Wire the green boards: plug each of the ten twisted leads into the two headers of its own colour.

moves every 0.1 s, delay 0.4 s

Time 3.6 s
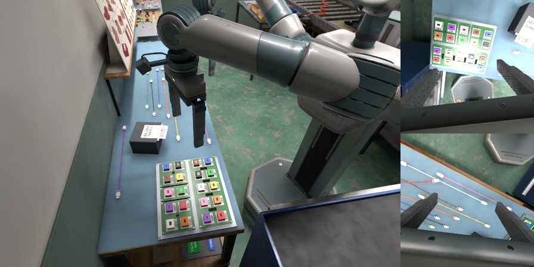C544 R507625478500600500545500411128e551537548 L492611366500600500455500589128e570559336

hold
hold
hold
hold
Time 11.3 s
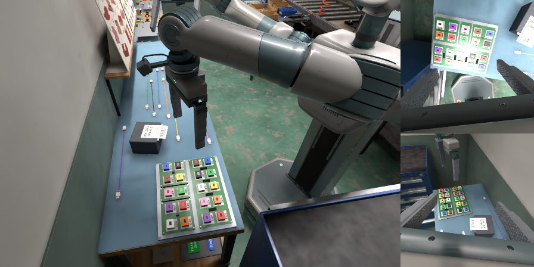C544 R478572447485555418402502519128e533578560 L491611366500600500455500589128e570558336

R495499507507500507500e502491498
R497498506506500506500
R498499505
R499499503503500503500
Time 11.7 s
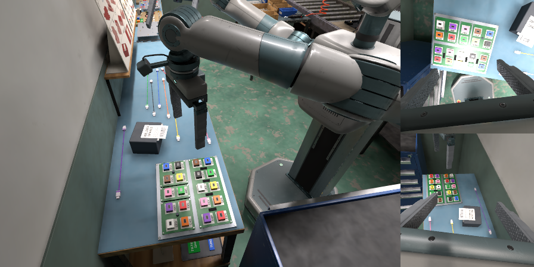C544 R474573451478563426402488518128e533574558 L491611366500600500455500589128e570559336

hold
hold
R501498500
hold
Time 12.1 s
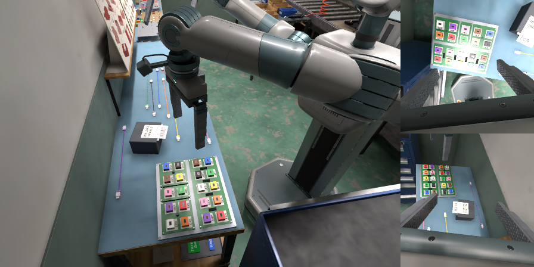C544 R472573453475566430403481517128e534572558 L491611366500600500455500589128e570559336

hold
hold
hold
hold
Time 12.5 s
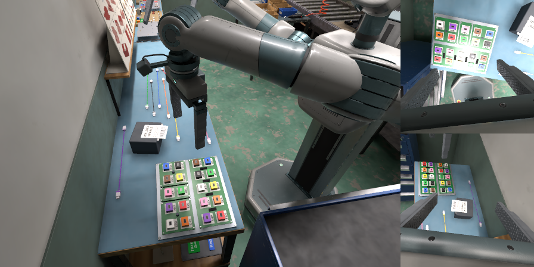C544 R472573453474567430404480517128e534572558 L491611366500600500455500589128e570559336

R503498499
R504498499
hold
R503498499
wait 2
R499503494500501500460 L507498494
R495509486500501499460 L514496487
